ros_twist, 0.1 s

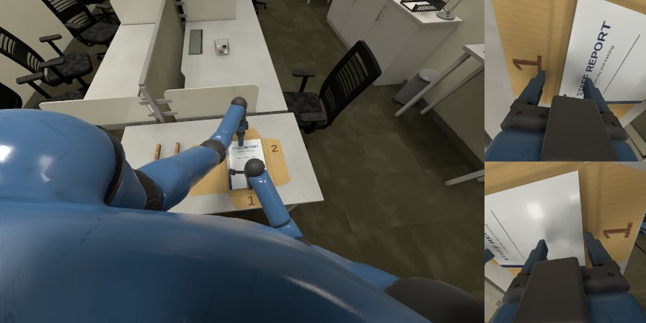R 387 88 41, 15 10 -98, -88 -43 -18, 76. L 613 224 33, -17 -7 -98, -88 -44 19, 76. Base. Camera 90 21 808, 44 16 -88, 34 -94 0

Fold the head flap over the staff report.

right_twist: {linear: {x: 0.064, y: -0.016, z: -0.035}, angular: {x: -0.26, y: 0.42, z: 0.01}}
right_gripper: {position: 0.076}
left_twist: {linear: {x: 0.086, y: 0.134, z: -0.008}, angular: {x: 0.11, y: -0.28, z: 0.00}}
left_gripper: {position: 0.076}
cmd_vel: {linear: {x: 0.000, y: 0.000}, angular: {z: 0.00}}
